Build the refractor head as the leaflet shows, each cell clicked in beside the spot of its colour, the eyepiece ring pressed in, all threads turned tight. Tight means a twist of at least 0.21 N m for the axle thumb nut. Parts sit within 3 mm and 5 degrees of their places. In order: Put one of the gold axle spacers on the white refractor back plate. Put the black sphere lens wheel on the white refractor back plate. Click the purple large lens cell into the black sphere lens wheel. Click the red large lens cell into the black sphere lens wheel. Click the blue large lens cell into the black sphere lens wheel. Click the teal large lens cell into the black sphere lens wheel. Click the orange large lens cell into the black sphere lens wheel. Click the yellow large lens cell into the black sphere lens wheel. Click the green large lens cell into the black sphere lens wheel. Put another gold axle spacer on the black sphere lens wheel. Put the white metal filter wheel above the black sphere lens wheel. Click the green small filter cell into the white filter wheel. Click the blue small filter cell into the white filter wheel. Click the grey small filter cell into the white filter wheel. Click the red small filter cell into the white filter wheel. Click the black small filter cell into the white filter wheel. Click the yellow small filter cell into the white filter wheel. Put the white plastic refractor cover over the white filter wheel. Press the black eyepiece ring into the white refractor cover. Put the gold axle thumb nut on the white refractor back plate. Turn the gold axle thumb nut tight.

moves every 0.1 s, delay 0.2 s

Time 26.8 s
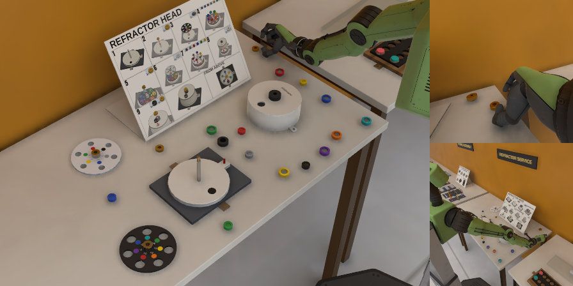C545 R539818687423560521496462592020t517522606i517572607m506544574r490540566e603749611

R501499500501500501500
R501499500501499501500
R501499499501499502500
R501498499
R501499499501500501500
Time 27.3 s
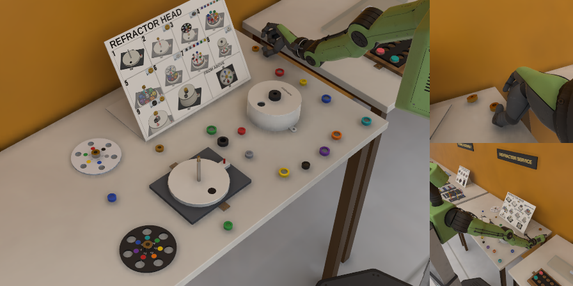C545 R539817687421558521496461592020t517522606i517572607m506544574r490540566e604750611

R501498499
hold
R500498500501500501500
R501499499
R501499499500500501500
